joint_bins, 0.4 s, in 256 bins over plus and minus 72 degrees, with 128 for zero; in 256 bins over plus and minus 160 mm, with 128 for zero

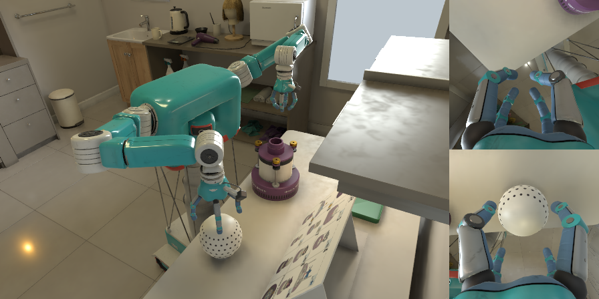R joints 97 76 -81 99 -74 89 -7, 476 -330 163, 0 0 -100, -64 -77 0, 110, tips 0 -63 124, 61 0 124, 0 61 124, -61 0 124. L joints 107 87 -73 137 -61 89 6, 298 260 201, 1 0 -100, 38 -93 1, 31, tips 0 22 123, 23 0 123, 0 -22 123, -22 0 123. Torso joints 347. Base. Camera 945 -754 783, -59 59 -55, 74 67 -6

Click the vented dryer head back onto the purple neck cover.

128 128 128 128 128 128 128 255 128 123 126 132 128 127 128 132 127 124 128 127 128 128 128 128 128 128 128 63 128 128 128 128 128 128 128 128 128 128 128 128 128 128 128 128
